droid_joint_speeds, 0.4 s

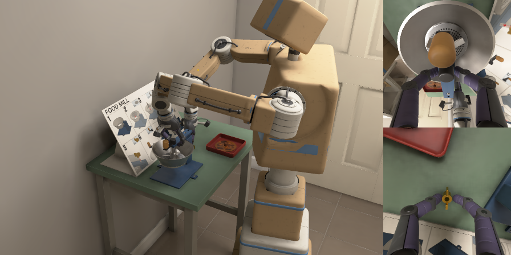R joints 89 18 -123 80 -56 3 63, 419 -219 16, 1 0 -100, -1 100 0, 19, tips 0 -17 146, 0 18 147. L joints 99 -3 -113 65 -53 28 -29, 429 -15 150, -9 -34 -94, 96 -26 0, 21, tips 0 19 145, 0 -19 146. Torso joints 564. Base. Camera 19 1304 964, 22 -85 -48, -97 -25 1

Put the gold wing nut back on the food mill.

[0.00, 0.00, 0.00, 0.00, 0.00, 0.00, 0.00, 1.00, 0.000, 0.001, -0.002, 0.000, -0.004, -0.002, -0.06, -0.02, -0.03, -0.04, 0.03, -0.02, -0.02, 0.95, 0.000, 0.000, 0.000, 0.000, 0.000, 0.000, 0.000, 0.000, 0.000, 0.000]
